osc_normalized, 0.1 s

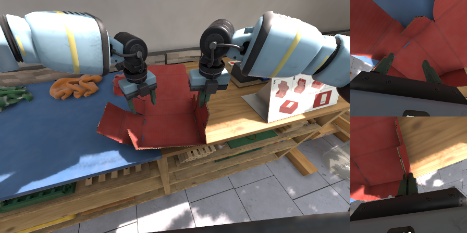R 548 -134 138, 0 1 -100, -1 -100 -1, 2. L 587 84 106, -1 1 -100, 53 -85 -1, 76. Base. Head -5 49. Camera 212 -6 459, 66 -6 -75, -8 -100 0

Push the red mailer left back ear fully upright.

[0.000, 0.000, 0.000, 0.000, 0.000, 0.000, 0.99, 0.043, 0.034, 0.027, 0.013, -0.002, 0.196, -0.37, 0.000, 0.000, 0.000, 0.000, 0.000]
